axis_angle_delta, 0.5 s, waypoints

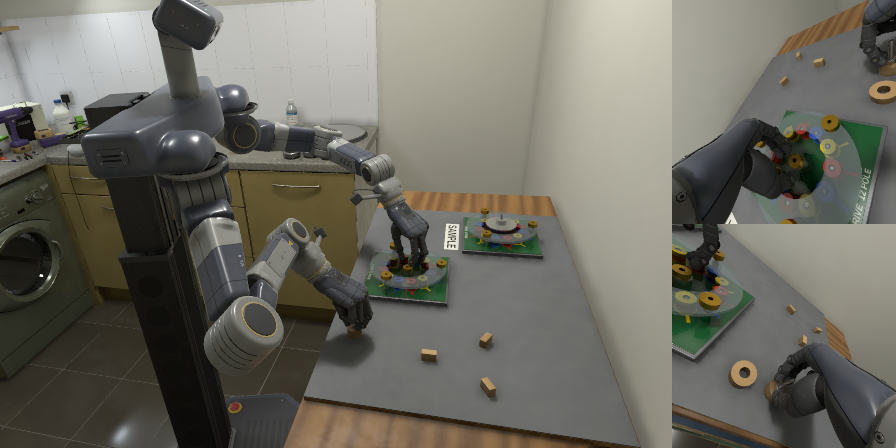R 357 -195 47, 6 -3 -100, 94 -34 7, 10, tips 15 33 124, 24 58 125, 7 58 126, -10 40 67, -21 39 59. L 506 11 73, 2 -1 -100, -62 79 -2, 26, tips 15 -27 124, 24 -67 125, 6 -68 125, -10 -42 56, -22 -42 51. Base. Camera 345 -1016 707, -1 89 -45, 100 -2 -6

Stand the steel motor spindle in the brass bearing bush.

right position: 0.0 0.1 0.0; gripper: 0.0; thumb: 0.1 1.2 -0.4; index: -0.1 -0.3 -0.2; middle: -0.1 -0.5 -0.3; ring: 0.0 0.0 -0.5; little: 0.1 0.0 -0.5
left position: 1.8 11.9 3.8; rotation: -0.01 0.41 0.91 1.0; gripper: 4.1; thumb: 0.0 0.8 0.0; index: 0.0 -0.7 0.0; middle: 0.0 -0.8 0.0; ring: 0.0 0.2 0.6; little: 0.1 0.3 0.8
base: 0.0 0.0 0.0
